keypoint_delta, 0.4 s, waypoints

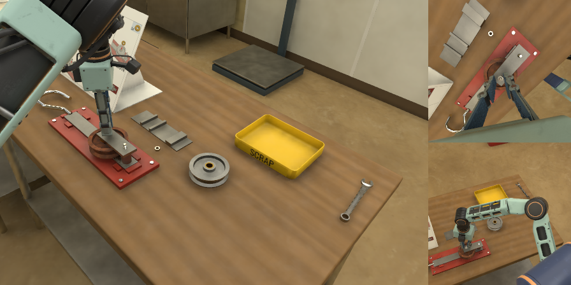R -233 528 697, 0 100 0, 18 0 -98, 22. Base. Camera 619, 4 63 77, 100 -6 0

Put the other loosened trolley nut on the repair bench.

R501500499535501491463501512
